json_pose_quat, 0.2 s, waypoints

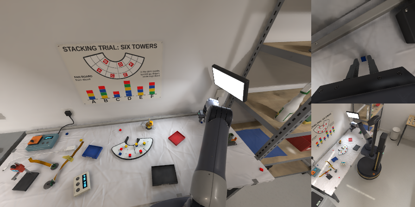R 668 -341 28, 21 -3 -98, -15 -99 0, 28. Base. Head -8 38. Camera 27 140 758, 78 -11 -62, -14 -99 0
{"arm": {"position": [0.668, -0.341, 0.028], "rotation": [0.007, 0.991, -0.077, 0.109], "gripper": 0.028}, "base": [0.000, 0.000, 0.000], "head": [-0.138, 0.662]}

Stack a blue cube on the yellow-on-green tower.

{"arm": {"position": [0.668, -0.341, 0.018], "rotation": [0.007, 0.991, -0.077, 0.110]}}
